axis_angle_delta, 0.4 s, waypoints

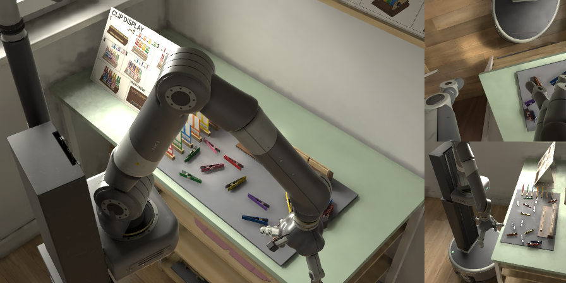R 386 -286 145, 0 0 -100, 11 99 0, 134, tips 0 -80 176, 30 125 157, 0 77 178, -30 125 157. Base. Camera -231 -852 1361, 38 61 -69, 84 -54 0

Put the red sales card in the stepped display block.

position: -0.5 10.4 0.0; rotation: 0.03 0.01 -1.00 11.4; gripper: 10.5; thumb: 0.0 1.2 0.0; index: 0.0 0.0 0.0; middle: 0.0 -2.0 0.0; ring: 0.0 0.0 0.0
base: 0.0 0.0 0.0
